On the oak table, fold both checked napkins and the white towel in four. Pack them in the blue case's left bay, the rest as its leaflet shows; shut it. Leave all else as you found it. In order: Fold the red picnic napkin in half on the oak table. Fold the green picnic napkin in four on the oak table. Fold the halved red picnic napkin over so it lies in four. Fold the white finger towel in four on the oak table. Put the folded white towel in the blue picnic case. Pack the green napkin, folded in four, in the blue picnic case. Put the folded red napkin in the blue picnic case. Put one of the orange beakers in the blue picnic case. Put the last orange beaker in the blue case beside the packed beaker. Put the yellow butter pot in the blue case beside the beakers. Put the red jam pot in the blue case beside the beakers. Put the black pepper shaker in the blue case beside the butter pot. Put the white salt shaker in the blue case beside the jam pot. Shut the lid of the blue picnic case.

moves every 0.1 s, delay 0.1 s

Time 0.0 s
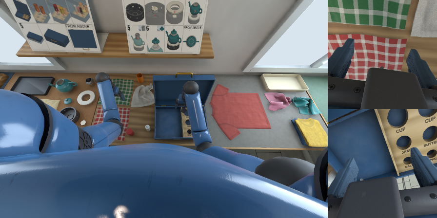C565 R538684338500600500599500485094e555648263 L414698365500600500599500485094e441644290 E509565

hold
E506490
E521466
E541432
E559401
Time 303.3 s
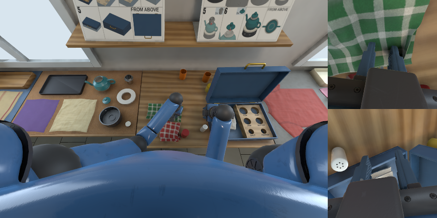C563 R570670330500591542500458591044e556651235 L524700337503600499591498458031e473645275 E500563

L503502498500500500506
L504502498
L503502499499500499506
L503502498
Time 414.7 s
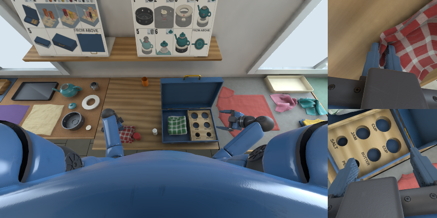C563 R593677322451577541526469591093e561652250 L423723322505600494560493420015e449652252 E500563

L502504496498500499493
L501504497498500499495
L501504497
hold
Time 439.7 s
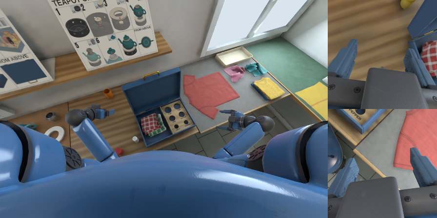C563 R593677322451577541526469591093e562652250 L409664336505581558600500491084e451652247 E500563

L465490531507494500500
L466490531506494499500
L472492526505495499500
L480495519504497500500
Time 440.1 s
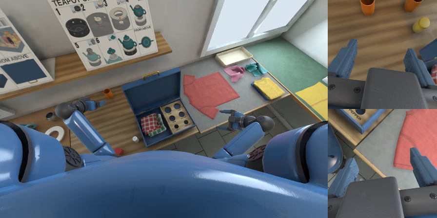C563 R593677322452578541526469591093e562652250 L396661348502576565600500498084e442651257 E500563

L491497510502498501500
L498498503
hold
hold
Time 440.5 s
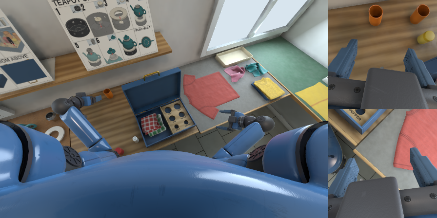C563 R593677322452578541526469591093e562652250 L392660352499574567600500501084e440651259 E500563

hold
hold
L500501500
hold
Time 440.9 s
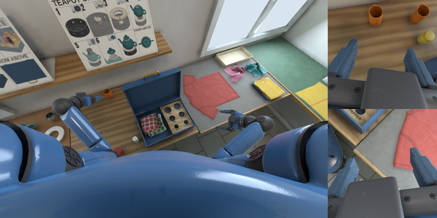C563 R593677322452578540526469591093e562652250 L393660352499574567600500501084e441651259 E500563

hold
hold
R500502500 L500502500
R500507500e500507500 L500507500e500507500
R500514500e500516500 L500514500e500516500
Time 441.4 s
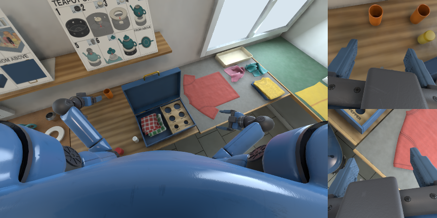C563 R593678322452578541526469591093e562652250 L393661352499574567600500501084e441651259 E500563

R500520500e500521500 L500521500e500521500
R500525500e499521499 L500525500e501521499
R500525500e499520499 L500525500e501521498
R500521500e500520500 L500521499e500520500
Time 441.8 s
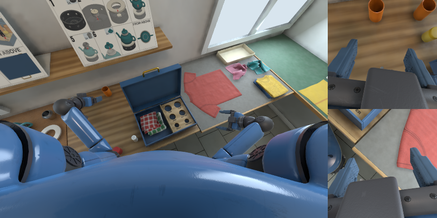C563 R593679322451577540526469591093e561652249 L393662352499574567600500501084e441651258 E500563

R500520500e500520500 L500519499e500520500
R500519500e500520500 L500519500e500520500
R500519500e500520500 L500519500e499520501
R500519500e500520500 L500519500e499520501
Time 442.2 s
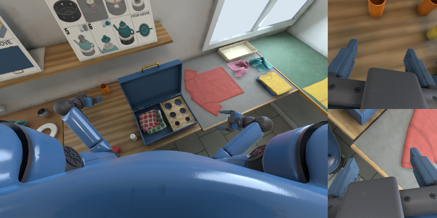C563 R593679322451577541526469591093e561652250 L393662352499574567600500501084e441651258 E500563

R500519500e500520500 L500519500e499520501
R500516499e501520500 L500516500e499520501
R500509499e501516501 L500509500e498516502
hold
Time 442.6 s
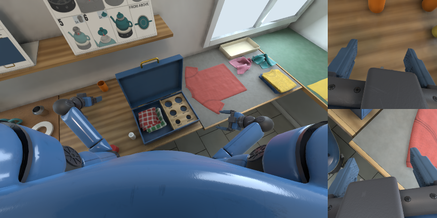C563 R593677322452578541526469591093e562652250 L393660352499574567600500501084e441651259 E500563

hold
hold
R500501500
hold
R499499502500499500500 L500502503
